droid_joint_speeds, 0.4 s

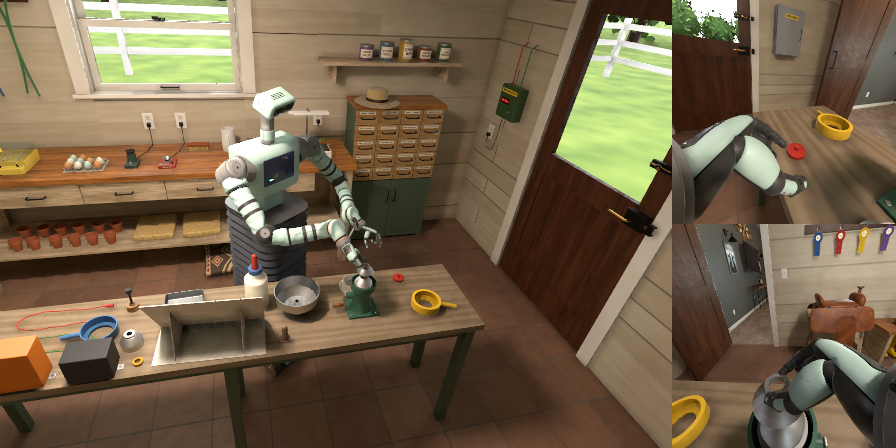R joints 48 13 -45 76 15 -83 151, 627 -30 247, 59 45 -67, 62 -79 1, 15, tips 13 20 104, 13 58 105, 5 37 54. L joints 12 41 -39 103 -1 -58 149, 498 229 141, 60 -50 -63, -64 -77 0, 30, tips 13 -10 104, 12 -69 105, 5 -36 62. Torso joints 363. Base. Camera 1333 -1122 1274, -53 66 -54, 76 65 5

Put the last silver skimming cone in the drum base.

[-0.02, 0.00, 0.00, -0.01, -0.02, 0.04, 0.01, 1.00, 0.000, 0.000, 0.000, 0.000, 0.000, 0.000, 0.000, 0.000, 0.000, 0.00, 0.00, 0.00, 0.00, 0.00, 0.00, 0.00, 0.64, 0.000, 0.000, 0.000, 0.000, 0.000, 0.000, 0.000, 0.000, 0.000, 0.000, 0.000, 0.000, 0.000]
